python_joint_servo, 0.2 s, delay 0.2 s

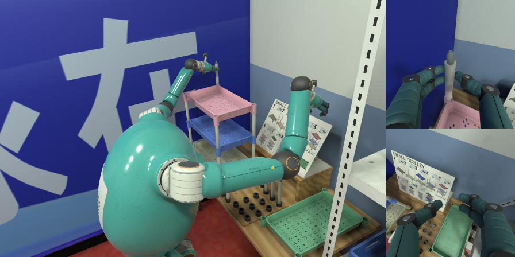R joints 95 24 -22 73 41 -89 98, 702 -6 1123, 63 32 -71, 55 -83 11, 31, tips 0 -25 145, 12 23 146, -12 24 147. L joints 38 69 36 81 -139 66 -84, 562 728 1151, 83 42 -36, 45 -89 -1, 16, tips 0 15 144, 12 -17 146, -12 -18 146. Torso joints 439. Base. Camera -77 -849 1660, 24 85 -48, 94 -32 -10
right.servo_j([1.663, 0.418, -0.384, 1.271, 0.719, -1.547, 1.715])
right.gripper.move(0.031)
right.move_thumb(0.000, -0.025, 0.145)
right.move_index(0.012, 0.023, 0.146)
right.move_middle(-0.012, 0.024, 0.147)
left.servo_j([0.655, 1.197, 0.625, 1.412, -2.419, 1.154, -1.471])
left.gripper.move(0.016)
left.move_thumb(0.000, 0.015, 0.144)
left.move_index(0.012, -0.017, 0.146)
left.move_middle(-0.012, -0.018, 0.146)
torso.move(0.439)
base.move(0.000, 0.000, 0.000)

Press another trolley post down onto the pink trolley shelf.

right.servo_j([1.660, 0.418, -0.385, 1.271, 0.719, -1.545, 1.715])
right.move_index(0.012, 0.023, 0.145)
left.servo_j([0.655, 1.196, 0.625, 1.411, -2.418, 1.154, -1.471])
left.gripper.move(0.034)
left.move_thumb(0.000, 0.026, 0.145)
left.move_index(0.012, -0.024, 0.146)
left.move_middle(-0.012, -0.024, 0.146)
